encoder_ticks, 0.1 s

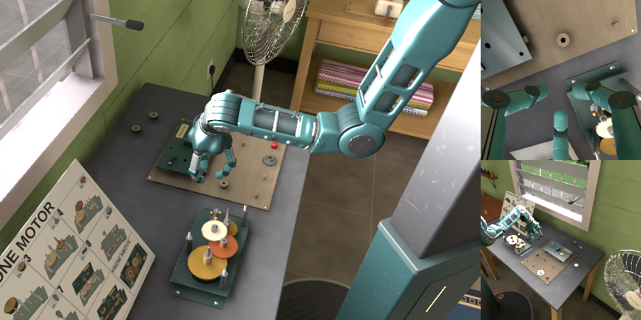R joints -65 6 96 -35 -82 -116, 291 320 103, -2 1 -100, -100 0 2, 35, tips 0 -26 153, 22 13 152, -22 13 153. Torso joints 811. Base. Camera -409 617 892, 63 -34 -70, -40 -91 9
1314,2112,3137,1655,1109,723,35,0,-26,153,22,13,152,-22,13,153,811,0,0,2048

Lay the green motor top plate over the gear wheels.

1412,2138,3090,1700,1213,608,36,0,-26,153,22,13,153,-22,13,153,811,0,0,2048
